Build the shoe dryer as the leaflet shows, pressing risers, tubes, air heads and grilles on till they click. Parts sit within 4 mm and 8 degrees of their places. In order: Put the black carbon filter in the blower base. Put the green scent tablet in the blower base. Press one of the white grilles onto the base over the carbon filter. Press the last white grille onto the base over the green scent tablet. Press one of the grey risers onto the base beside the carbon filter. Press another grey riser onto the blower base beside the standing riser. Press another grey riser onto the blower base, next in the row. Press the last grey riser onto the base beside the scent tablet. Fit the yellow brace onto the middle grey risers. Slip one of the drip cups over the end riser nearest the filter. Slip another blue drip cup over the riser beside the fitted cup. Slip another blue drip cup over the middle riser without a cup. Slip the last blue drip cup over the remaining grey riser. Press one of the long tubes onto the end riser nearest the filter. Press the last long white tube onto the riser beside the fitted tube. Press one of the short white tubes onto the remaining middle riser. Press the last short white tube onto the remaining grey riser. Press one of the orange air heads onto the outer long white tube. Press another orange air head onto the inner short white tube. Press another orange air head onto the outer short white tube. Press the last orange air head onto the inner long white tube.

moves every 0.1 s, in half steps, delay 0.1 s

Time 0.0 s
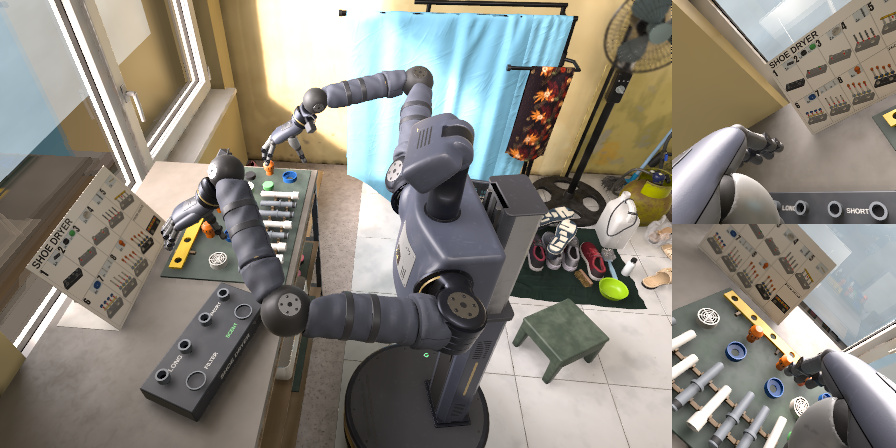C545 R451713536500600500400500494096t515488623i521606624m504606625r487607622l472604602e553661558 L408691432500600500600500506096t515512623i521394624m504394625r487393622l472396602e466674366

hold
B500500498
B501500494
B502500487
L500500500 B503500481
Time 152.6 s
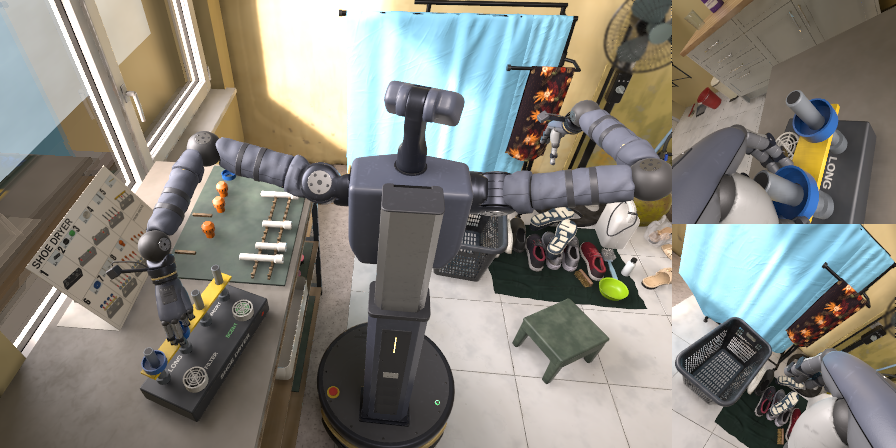C545 R662714542500600500513500599096t515488623i521606624m504606625r487607622l472604602e665661438 L390742402501600500464500593047t517484624i524422625m506422625r490457556l478458551e403676501

L500498500t500489498i499506499m500505499
L500496500t499500500i500501500m500501500
Lt500501500i500498500m500499500
L500494500t500502500i500497500m500497500e501492498
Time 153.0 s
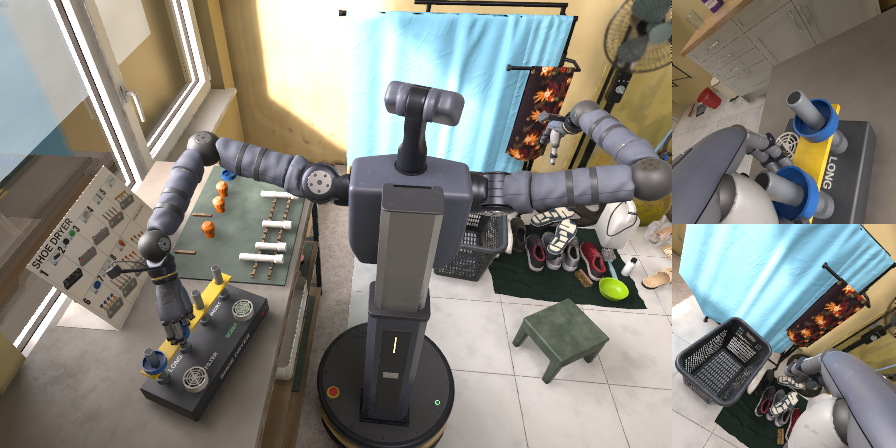C545 R662714542500600500513500599096t515488623i521606624m504606625r487607622l472604602e665661438 L390742402501600500464500593049t516486624i524422625m506421625r490457556l478458551e403676501

L500476500t501503500i500496500m500496500
L500450500t500507500i500493500m500493500r500501502l500501501
L500422500t499506500m500495500r500504503l500500503
L499408509501498498500t499503500i500497500r500501505l500501503
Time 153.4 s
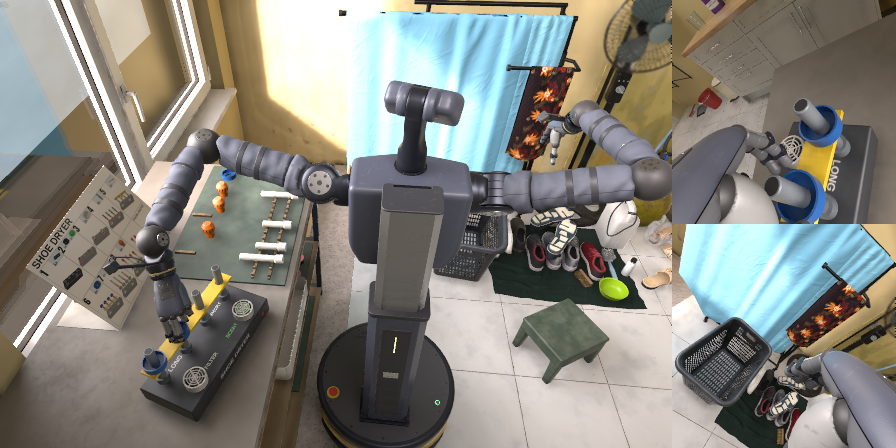C545 R662714542500600500513500599096t515488623i521606624m504606625r487607622l472604602e665661438 L390736402501600500464500593057t517490624i524417625m506417625r490457556l478459551e403674501

L491426541500490496500t499503500i499497500m500497500r500501504l501503504
L480458577501480491500r500499505l501502505
L475486600502472489500r500501505l500500503e523484550
L475504605503470488500l500499503e522488544
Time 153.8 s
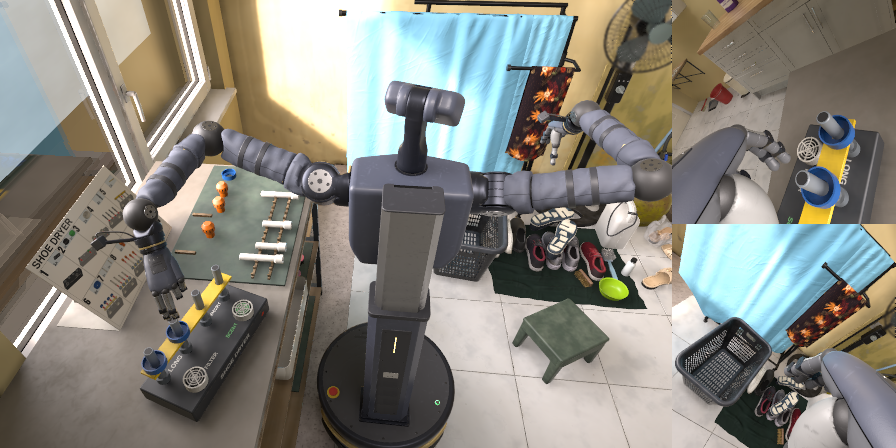C545 R662714542500600500513500599096t515488623i521606624m504606625r487607622l472604602e665661438 L388721410504600501457501590067t515494625i524412625m506412625r490459562l478461556e406672508

L479516605503472488500r500500502e519494538
L485522604503474488500r500500501e521498539
L495526603505478489500l501501501e522496537
L504530604505484489500e523496538
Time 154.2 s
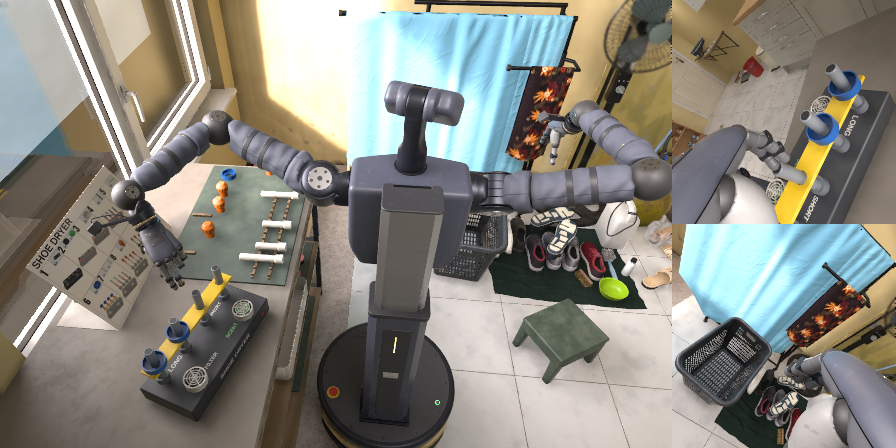C545 R662714542500600500513500599096t515488623i521606624m504606625r487607622l472604602e665661438 L384723433512599503439505579068t515495625i523412625m506412625r490460565l478460559e411670517

L511532603505486489500
L516532602506488487500e527516547
L523532599506492487500
L524534598505494489500
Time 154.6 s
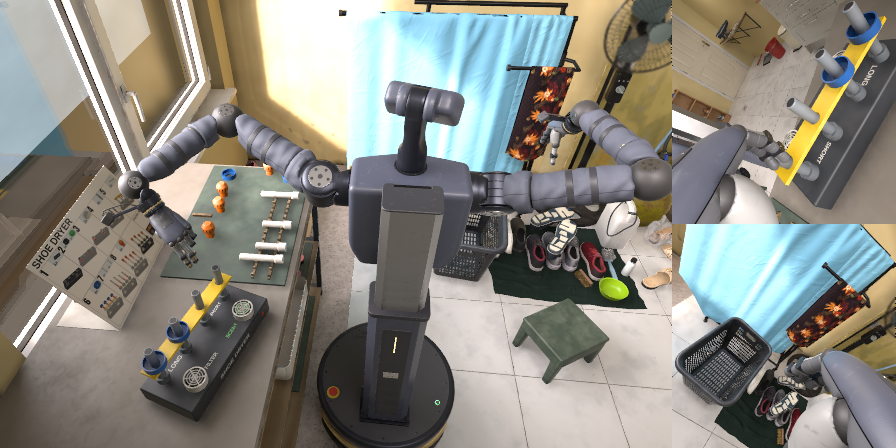C545 R662714542500600500513500599096t515488623i521606624m504606625r487607622l472604602e665661438 L387730455520598508431508572068t515495625i523412625m506412625r490460566l479461560e417671527

L528534598506494490500
L532534596506496490500e534496536
L533534594506498487500e535492531
L536534593506498487500e535496531
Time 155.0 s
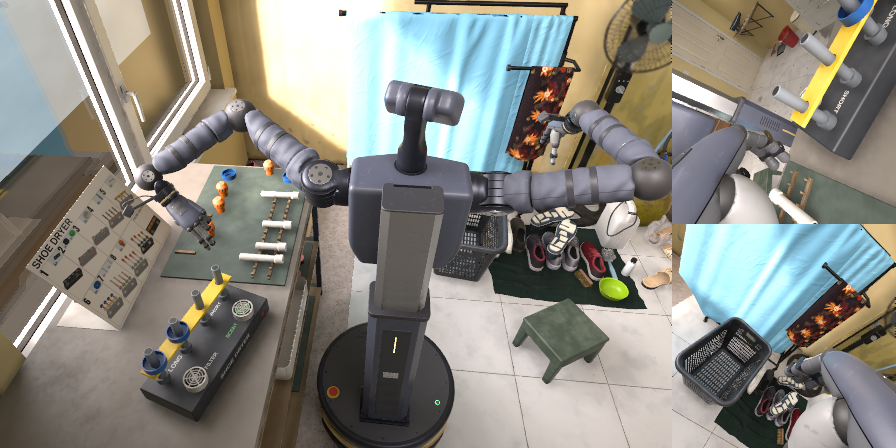C545 R662714542500600500513500599096t515488623i521606624m504606625r487607622l472604602e665661438 L393737477527596512429512570068t515495625i523412625m506412625r490460566l479461560e424672536

L536534593506498490500e536500532
L537534592505500492500e536500529
L539532593505502492500e537500528
L540530594505502492500e539502529
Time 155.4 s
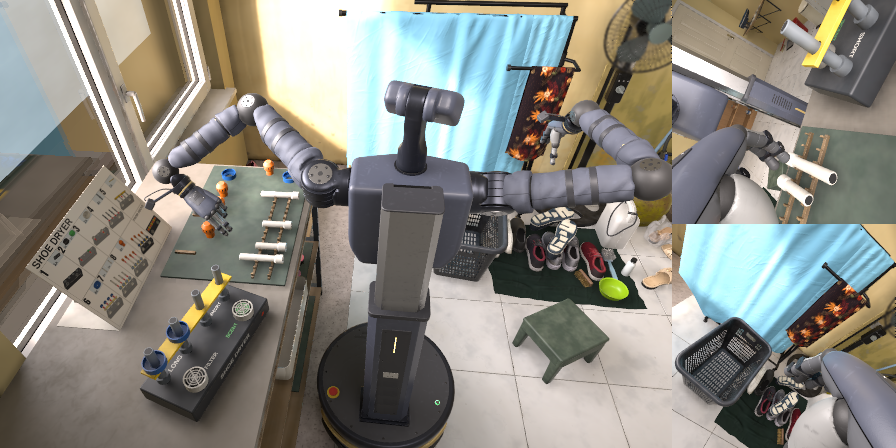C545 R662714542500600500513500599096t515488623i521606624m504606625r487607622l472604602e665661438 L402745500536592515430515570068t515495625i523412625m506412625r490460566l479461560e435672545

L540530594504502493500e536494522
L540530594503502495500e533492518
L540526594504504498500e543494522
L542522595502506501500e550500526
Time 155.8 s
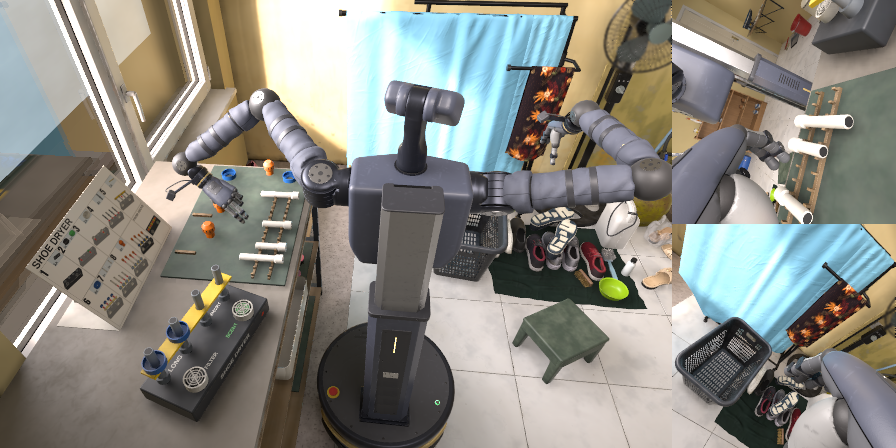C545 R662714542500600500513500599096t515488623i521606624m504606625r487607622l472604602e665661438 L410751518540590517432517571068t515495625i523412625m506412625r490460566l479461560e441671548

L544520596501508503500e554502527
L543518598501508506500e555504525
L545516599502508508500e558506524
L546512597501510510500e563508523
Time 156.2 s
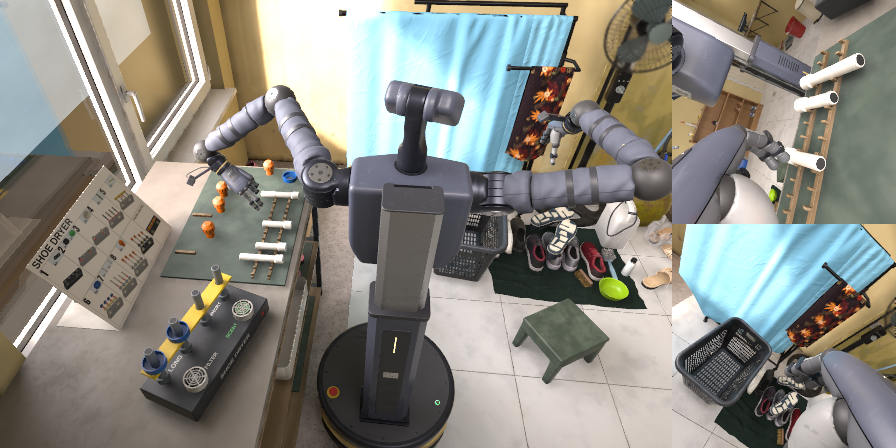C545 R662714542500600500513500599096t515488623i521606624m504606625r487607622l472604602e665661438 L420756539539591515436515575068t515495625i523412625m506412625r490460566l479461560e452672554

L548506596499514513500e570506520
L550502597497516520500e574504518
L550500597495518523500e578510515
L550498597496518526500e573514512
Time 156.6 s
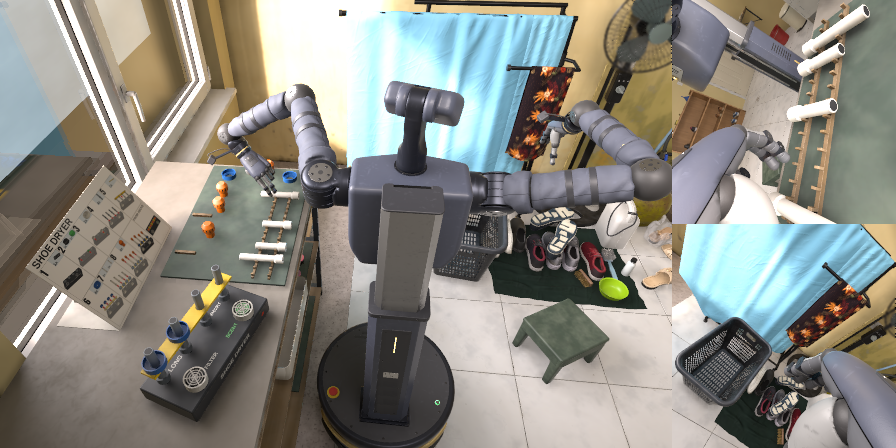C545 R662714542500600500513500599096t515488623i521606624m504606625r487607622l472604602e665661438 L431758562528596509444509582068t515495625i523412625m506412625r490460566l479461560e471674560

L550500597496518526500e567522509
L551504596496518526500e557528507
L545512587496518526500e542540508
L538520575496516521500e526550507
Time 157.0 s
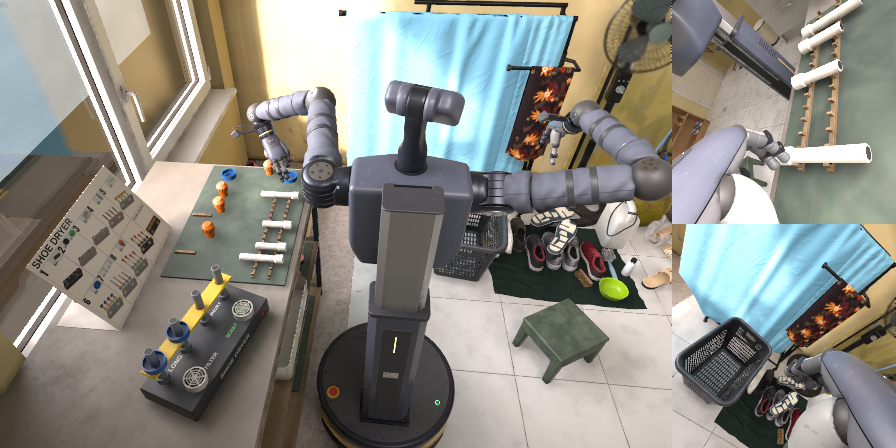C545 R662714542500600500513500599096t515488623i521606624m504606625r487607622l472604602e665661438 L440758581512599503453503588068t515495625i523412625m506412625r490460566l479461560e482678561

L526528552499510513500
L517530529500506507500
L507518511
L501506503
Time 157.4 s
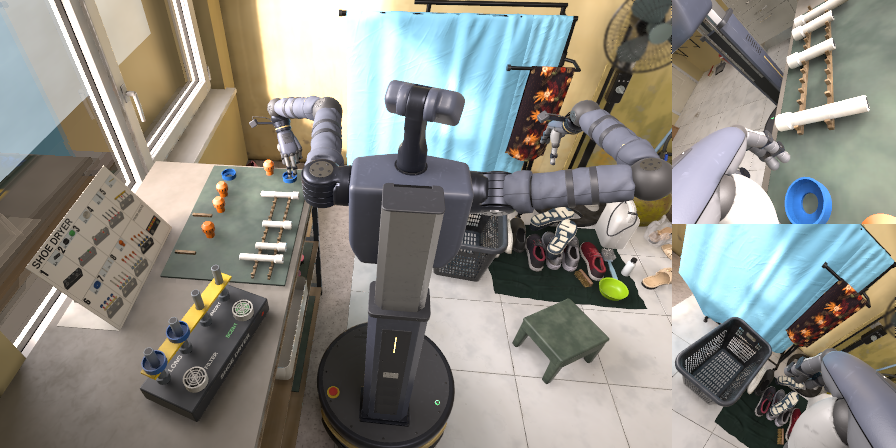C545 R662714542500600500513500599096t515488623i521606624m504606625r487607622l472604602e665661438 L446764593500600500461500592068t515495625i523412625m506412625r490460566l479461560e485687562

hold
hold
L498508499
L498520499
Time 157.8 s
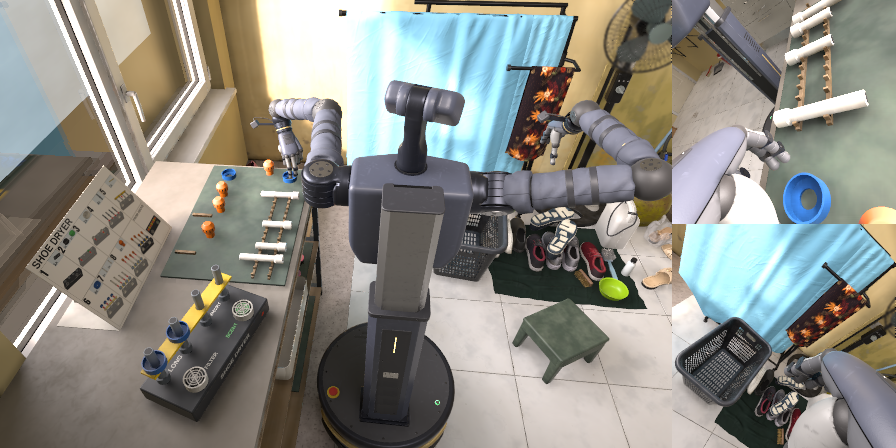C545 R662714542500600500513500599096t515488623i521606624m504606625r487607622l472604602e665661438 L446764593500600500461500592068t515495625i523412625m506412625r490460566l479461560e485688562

L499528497
L498532499t500496500i500504500m500504500
L500528500t500489500i500512500m500512500
L500520500t500489500i500512500m500512500
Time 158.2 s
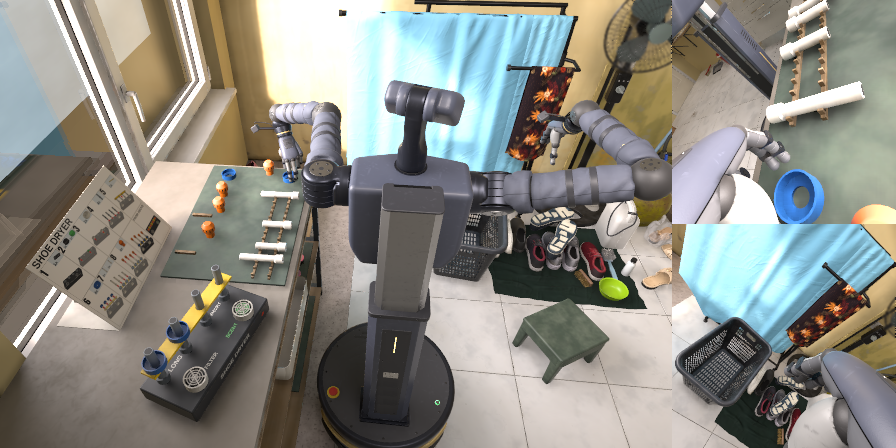C545 R662714542500600500513500599096t515488623i521606624m504606625r487607622l472604602e665661438 L446771593500600500461500592064t515493625i523414625m506414625r490460566l479461560e484693562

L500510500t500499500i500501500m500501500
Lt500492499i500502500m500502499r500500499l500500499
Lt501484498i500506499m500506498r500500497l500500497
Lt501478496i499511498m500511497l501500497
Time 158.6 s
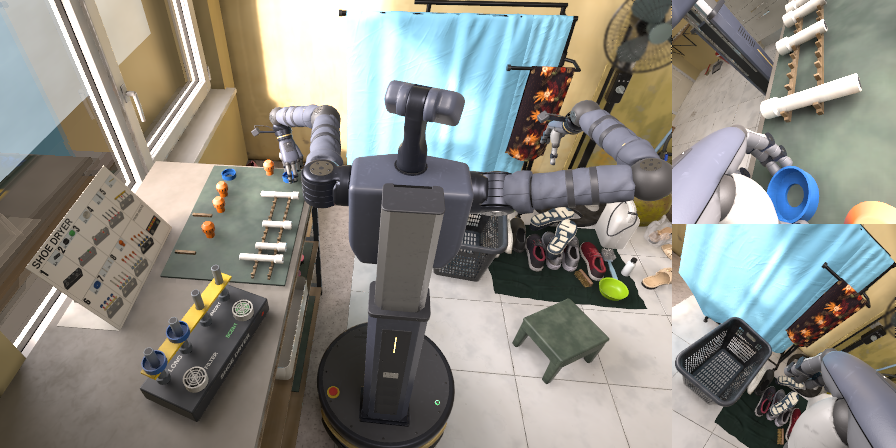C545 R662714542500600500513500599096t515488623i521606624m504606625r487607622l472604602e665661438 L446772593500600500461500592052t515487625i523420625m506420625r490460566l479461560e484694562

Lr500500497
Lt501479496i499513498m499512497r500500497l501499497
Lm499512498
Lr500500497
L500496500m500511498r500500497l500500498
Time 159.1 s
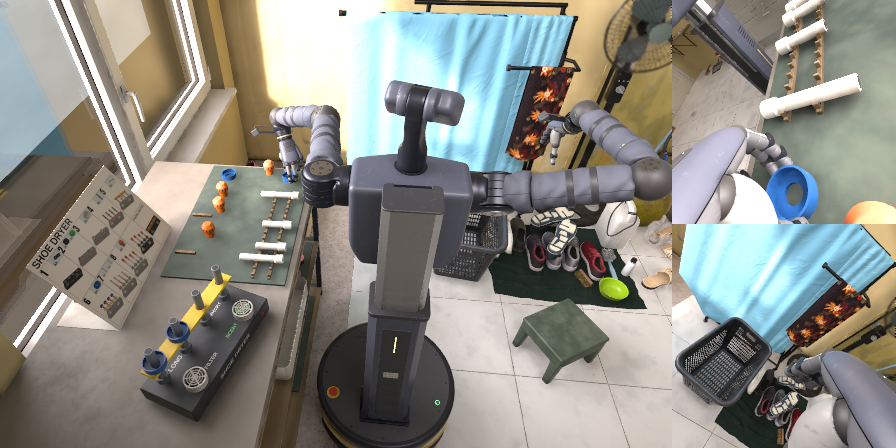C545 R662714542500600500513500599096t515488623i521606624m504606625r487607622l472604602e665661438 L446773593500600500461500592048t515485624i524422625m506422625r490460561l479460555e484694562

Re500500500 L498474499e503478499
L495450492500498500500t502478496r500499498l500500498e507460500
L481438469503490492500e502442497
L462438443504480486500
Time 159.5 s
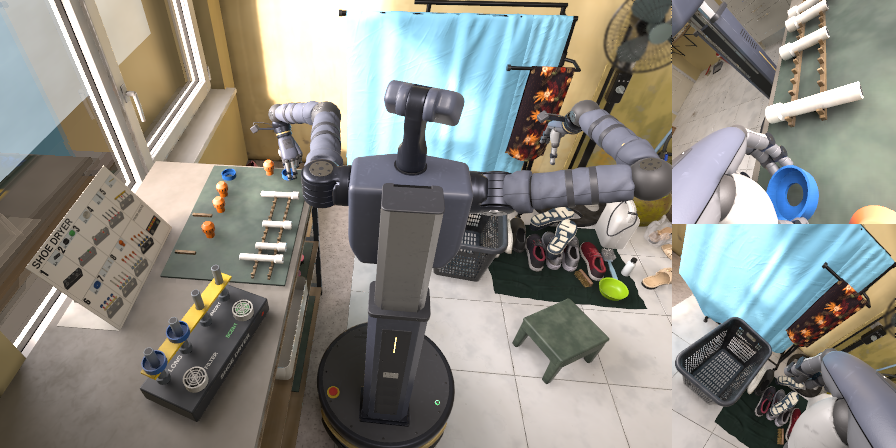C545 R662714543500600500513500599096t515488623i521606624m504606625r487607622l472604602e665661438 L446767592500600500461500592048t515485624i524422625m506422625r490460558l479460553e485689562

L450452426504474482500r499499499l500499499
L447470415506472480500e459454493
L448478409504474482500e454456490
L453476405503476488500r500499499l500499499e460460489
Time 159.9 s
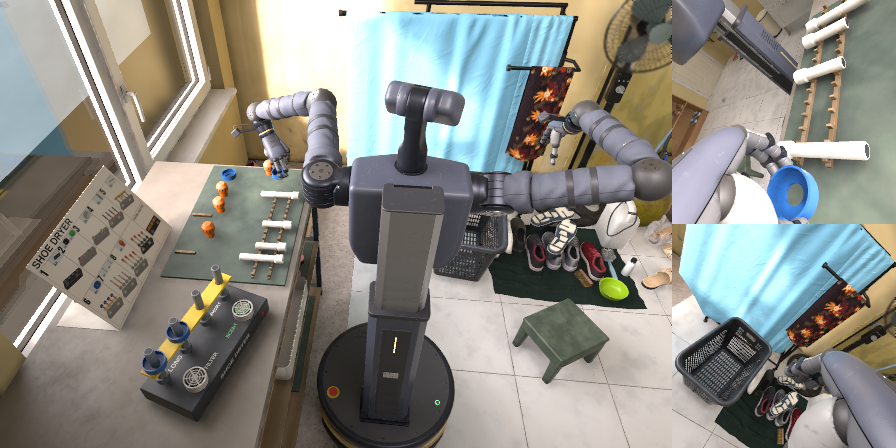C545 R662714542500600500513500599096t515488623i521606624m504606625r487607622l472604602e665661438 L437757578512599506445502584048t515485624i524422625m506422625r490459557l479459552e480677561

L460474402501478494500e469466490
L464470402499482497500e473470490
L467470402498484499500e476472490
L470470401498484499500e474474489
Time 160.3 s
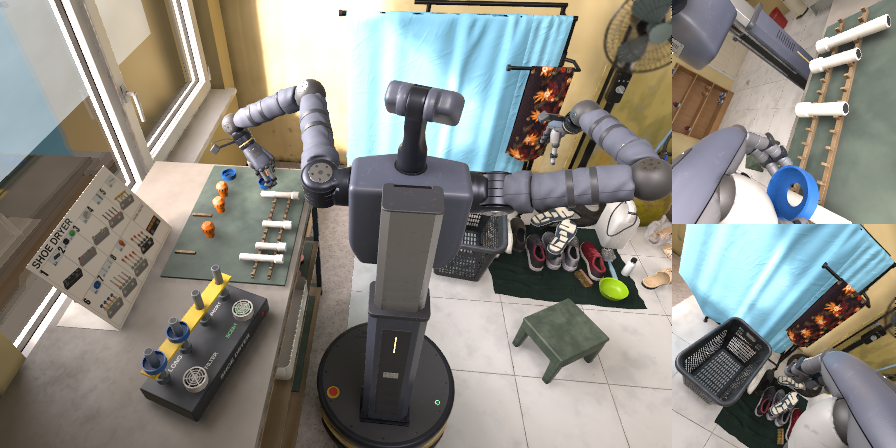C545 R662714542500600500513500599096t515488623i521606624m504606625r487607622l472604602e665661438 L428751557518598510432504574048t515485624i524422625m506422625r490458556l478458551e472669558

L473470400496486502500e477476488
L474468401495486504500e475476487
L477468401495488504500e474478486
L477468401495488504500e471482486
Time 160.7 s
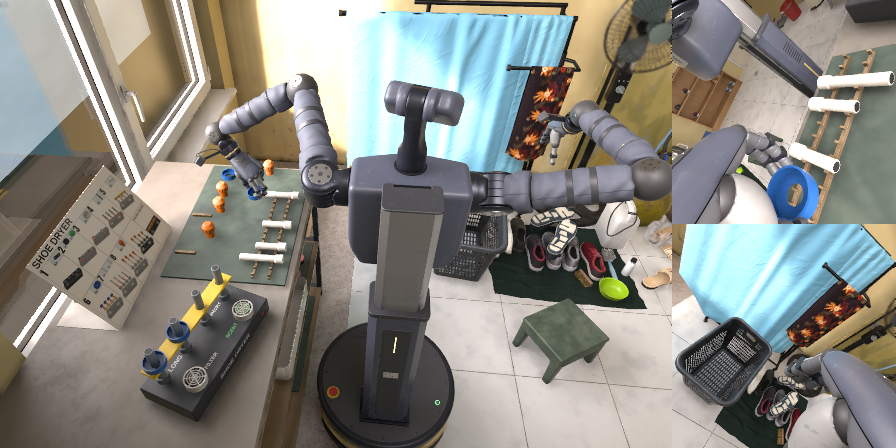C545 R662714542500600500513500599096t515488623i521606624m504606625r487607622l472604602e665661438 L422744535515598511424505565048t515485624i524422625m506422625r490458556l478458551e467663556

L479466402495488504500e469484485
L479468402494488506500e466484483
L480468400494488506500e461486483
L480468400494490506500e458488481
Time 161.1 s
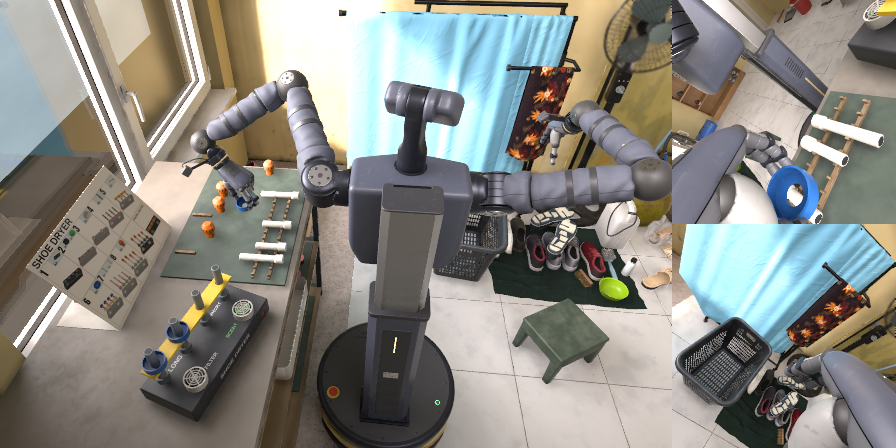C545 R662714542500600500513500599096t515488623i521606624m504606625r487607622l472604602e665661438 L417737511511599509418504557048t515485624i524422625m506422625r490458556l478458551e457658551

L480468400496490507500e454492479
L478468399496490507500e450492474
L480470400494490506500e446492469
L480472400494492506500e445496468
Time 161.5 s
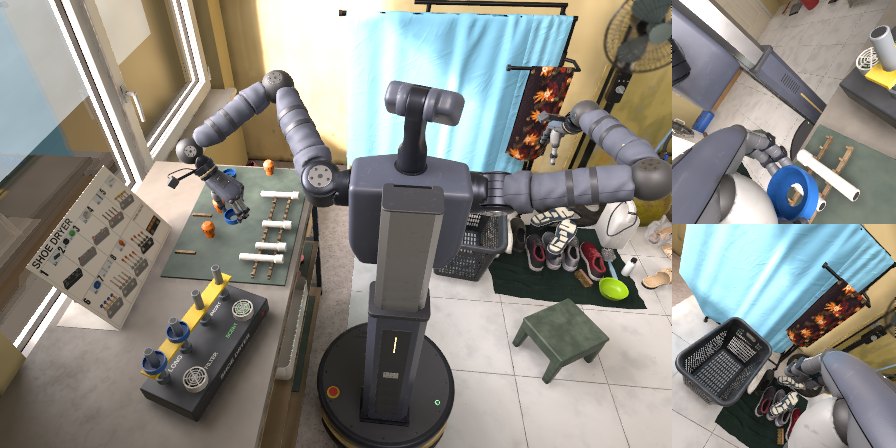C545 R662714542500600500513500599096t515488623i521606624m504606625r487607622l472604602e665661438 L412729489505600507414501550048t515485624i524422625m506422625r490458556l478458551e446656545

L481472398494492506500e441498463
L481472398494492506500e437498454
L481474398495492504500e436500448
L481476398495494504500e437506446
